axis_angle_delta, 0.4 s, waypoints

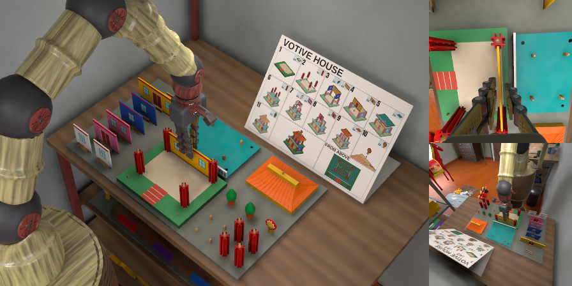R 587 21 101, -1 0 -100, 100 -6 -1, 16. Base. Camera -306 -777 1461, 52 41 -75, 62 -78 0

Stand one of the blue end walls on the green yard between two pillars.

position: 0.5 2.2 5.8; rotation: 0.79 -0.15 -0.59 0.6; gripper: 2.0
base: -0.1 0.0 0.0
